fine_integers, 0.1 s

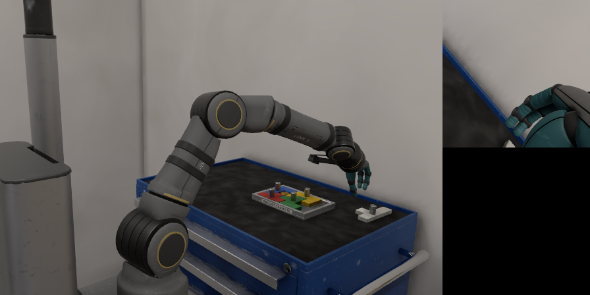R 658 -43 71, 29 3 -96, 95 10 29, 28, tips 13 19 105, 20 59 105, 5 60 106. Base. Camera -323 -623 437, 64 73 -24, 76 -65 3
65781,-4292,7091,19617,21757,3281,2773,1265,1903,10466,1960,5918,10523,544,5954,10561,0,0,0

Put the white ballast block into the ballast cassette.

66617,-7601,6051,19535,21218,3728,2763,1269,1931,10468,1950,5881,10599,542,5909,10558,-3,-11,-1
